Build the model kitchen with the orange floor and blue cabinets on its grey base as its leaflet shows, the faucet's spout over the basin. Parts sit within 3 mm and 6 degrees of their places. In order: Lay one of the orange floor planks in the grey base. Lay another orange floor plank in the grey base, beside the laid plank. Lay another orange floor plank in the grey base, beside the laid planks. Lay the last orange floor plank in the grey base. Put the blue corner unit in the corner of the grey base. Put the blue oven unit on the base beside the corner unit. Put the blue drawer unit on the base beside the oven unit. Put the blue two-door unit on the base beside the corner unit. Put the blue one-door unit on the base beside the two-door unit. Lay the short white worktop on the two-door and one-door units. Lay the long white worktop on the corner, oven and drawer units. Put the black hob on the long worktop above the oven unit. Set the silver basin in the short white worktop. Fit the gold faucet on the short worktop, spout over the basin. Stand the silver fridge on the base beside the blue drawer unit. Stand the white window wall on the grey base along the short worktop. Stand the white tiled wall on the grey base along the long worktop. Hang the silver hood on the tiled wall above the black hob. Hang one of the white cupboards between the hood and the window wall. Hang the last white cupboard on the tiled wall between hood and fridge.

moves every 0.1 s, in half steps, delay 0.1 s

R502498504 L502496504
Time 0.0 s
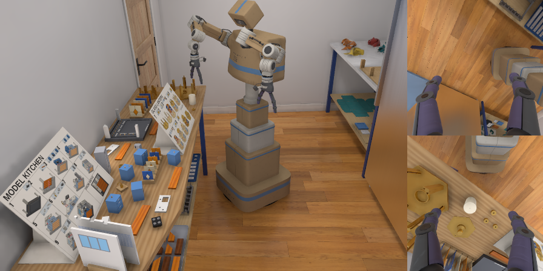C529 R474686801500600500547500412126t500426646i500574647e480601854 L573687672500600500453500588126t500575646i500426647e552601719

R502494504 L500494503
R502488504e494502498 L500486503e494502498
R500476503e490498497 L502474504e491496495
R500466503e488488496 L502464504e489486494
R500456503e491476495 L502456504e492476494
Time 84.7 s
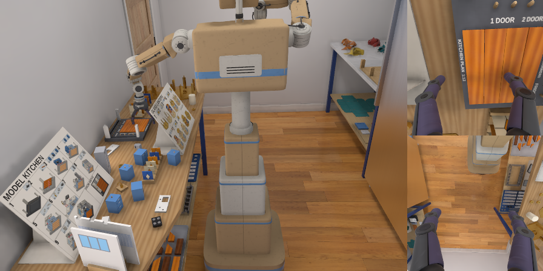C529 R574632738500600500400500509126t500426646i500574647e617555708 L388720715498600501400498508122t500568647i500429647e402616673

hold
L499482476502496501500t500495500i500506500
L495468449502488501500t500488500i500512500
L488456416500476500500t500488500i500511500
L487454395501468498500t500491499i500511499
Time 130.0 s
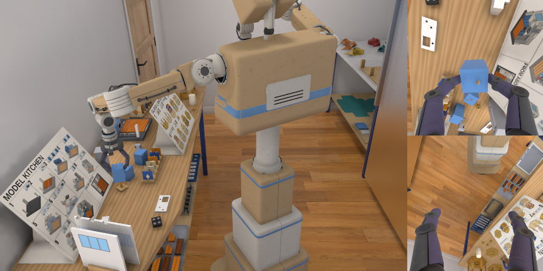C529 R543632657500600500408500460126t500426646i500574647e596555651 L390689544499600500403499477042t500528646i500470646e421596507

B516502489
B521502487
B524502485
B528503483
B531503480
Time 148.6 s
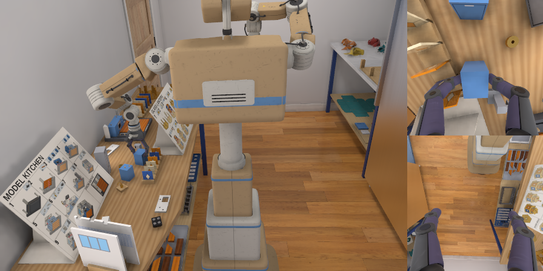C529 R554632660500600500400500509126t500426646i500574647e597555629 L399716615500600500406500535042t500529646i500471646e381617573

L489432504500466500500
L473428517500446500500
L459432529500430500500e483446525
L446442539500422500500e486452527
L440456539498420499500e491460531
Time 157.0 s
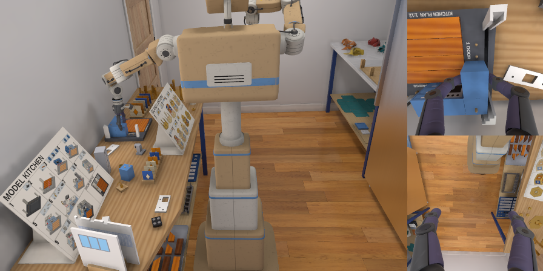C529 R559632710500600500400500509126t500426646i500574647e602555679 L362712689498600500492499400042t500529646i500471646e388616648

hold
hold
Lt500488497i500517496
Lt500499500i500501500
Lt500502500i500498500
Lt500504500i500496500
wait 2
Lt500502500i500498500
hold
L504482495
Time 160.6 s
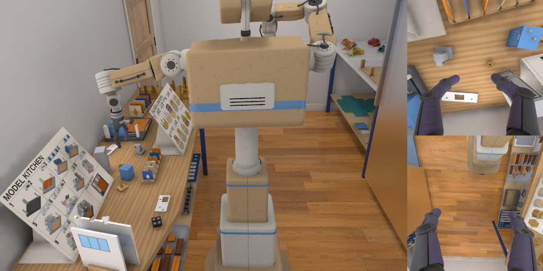C529 R571632644500600500400500509126t500426646i500574647e614555614 L380700616500600500474500403060t500539646i500462646e393603572

B450486501
B461489500
B468491500
B479494500
B489497500
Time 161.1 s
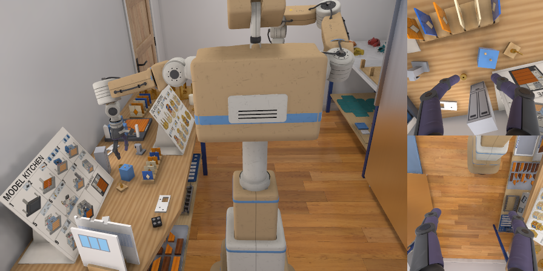C529 R575632620500600500400500509126t500426646i500574647e618555590 L384700592500600500474500403060t500539646i500462646e397603548

hold
hold
hold
hold
hold
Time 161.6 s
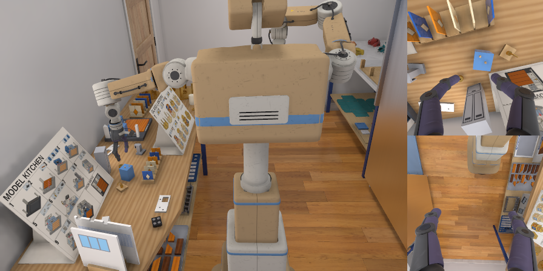C529 R576633618500600499400500509126t500426646i500574647e619555588 L385700590500600500475499403060t500539646i500462646e398603545

hold
hold
hold
L509514482500510500500
L515532468500520500500
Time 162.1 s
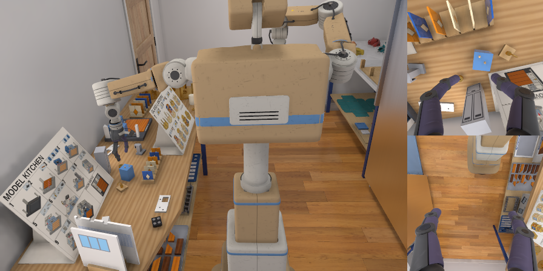C529 R576632618500600500400500509126t500426646i500574647e619555588 L385700589500600500474500403060t500539646i500462646e398603545

L516540464501524498500
L511534470501520498500
L507518482
L503502493502504501500
L503496497
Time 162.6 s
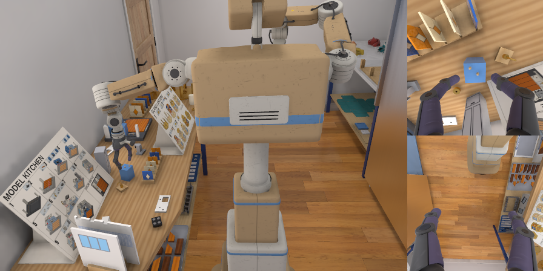C529 R576632618500600500400500509126t500426646i500574647e619555588 L387709583501600500460500408060t500539646i500462646e398605542

hold
L503496497
hold
hold
L501516496
L501534496
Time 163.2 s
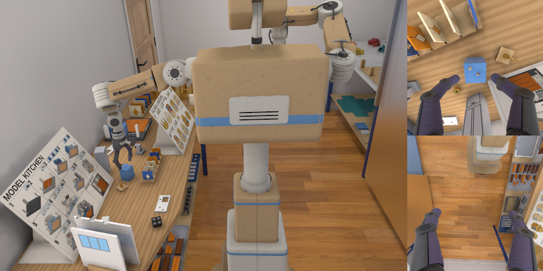C529 R576632618500600500400500509126t500426646i500574647e619555588 L387709584500600500459500409060t500539646i500462646e398605542

L503536497500498500500
L503524497
L504512495
L504502495
hold
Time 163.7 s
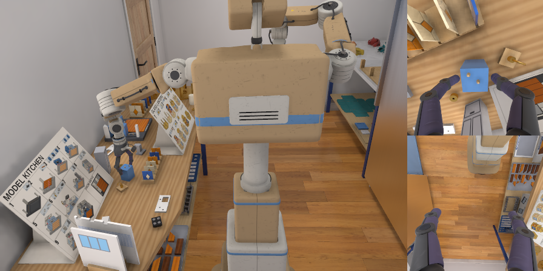C529 R576632618500600500400500509126t500426646i500574647e619555588 L387717583500600500460500408060t500539646i500462646e401613543

Lt500494500i500506500
Lt500488500i500512500
Lt500488500i500512500
Lt500497499i500505499
Lt500492498i500514496
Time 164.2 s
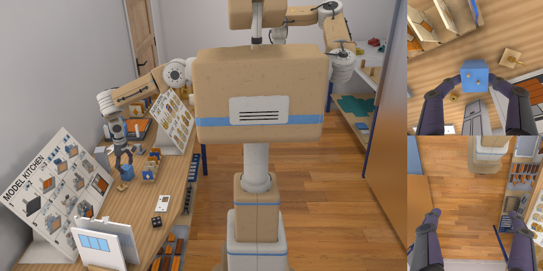C529 R576632618500600500400500509126t500426646i500574647e619555588 L387717583500600500460500408045t500530646i500469647e401613543

Lt500483495i500526491
Lt500478493i500531489
Lt500479493
Lt500477493i500532489
hold
hold
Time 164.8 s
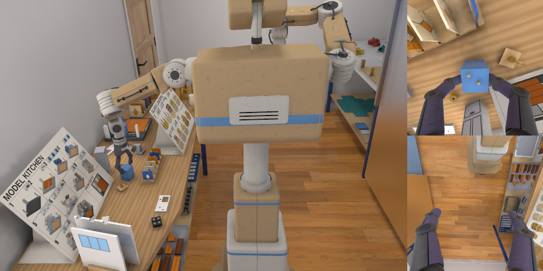C529 R576632618500600500400500509126t500426646i500574647e619555588 L387717583500600500460500408042t500529645i500471646e401613543

hold
L503482497
L503468497
L500452500500492500500
L498436506500478500500
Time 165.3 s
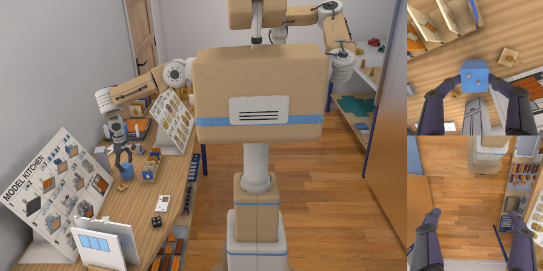C529 R576632618500600500400500509126t500426646i500574647e619555588 L387713584500600500460500408042t500529646i500471646e400610542

L491416521500460500500
L487402538500444500500
L487402554500440500500
L494412559500444500500e508502545
L501434547500460500500e509504543
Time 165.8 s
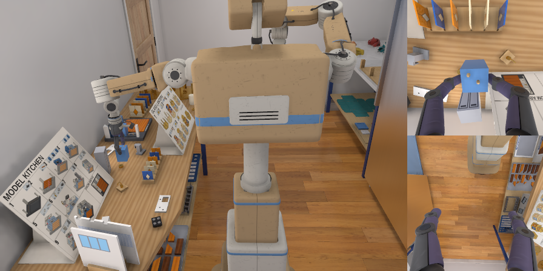C529 R576632618500600500400500509126t500426646i500574647e619555588 L384692594500600500501500400042t500529646i500471646e397600545

L505454532500476500500e508502535
L506474512e505504522
Le504504508
hold
hold
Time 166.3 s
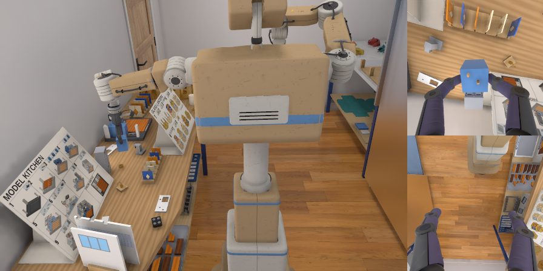C529 R576632618500600500400500509126t500426646i500574647e619555588 L384684600500600500516500401042t500529646i500471646e398600552

hold
hold
L504498495
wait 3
B501500500
B504500500
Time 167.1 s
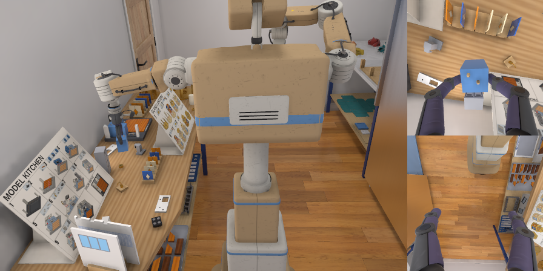C529 R576632618500600500400500509126t500426646i500574647e619555588 L384685600500600500516500401042t500529646i500471646e398600552

B509501500
B514502500
B519503500
B523503500
B527504500
